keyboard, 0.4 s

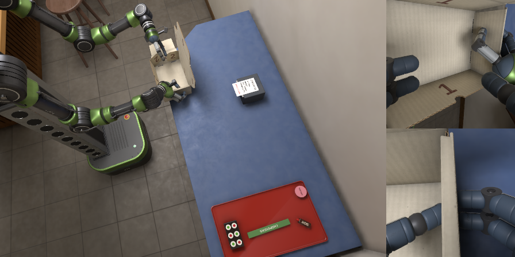R -150 1104 616, 69 69 23, 32 -1 -95, 5, tips 0 -10 127, 12 13 130, -12 12 130. L -247 1011 777, 34 74 -58, 14 -65 -75, 60, tips 0 39 138, 12 -38 138, -12 -38 139. Base. Camera 1137, -8 93 34, 100 9 0

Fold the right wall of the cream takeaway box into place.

R> a1 f18 x4 thumb 0 1 0 L> a1
